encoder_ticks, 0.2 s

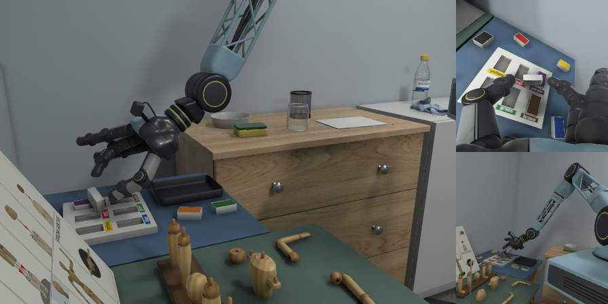R joints 38 56 29 108 -54 -23 69, 851 -43 78, 70 40 -59, 65 -70 30, 64, tips 0 -45 176, 30 120 161, 0 42 178, -30 120 161. Torso joints 481. Base. Camera 540 679 349, 9 -96 -28, -100 -9 -1
2475,2687,2383,3281,1432,1785,2828,64,0,-45,176,30,120,161,0,42,178,-30,120,161,481,0,0,2048

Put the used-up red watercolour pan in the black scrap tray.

2507,2717,2414,3266,1360,1780,2849,64,0,-45,176,30,125,157,0,42,178,-30,125,157,481,0,0,2048
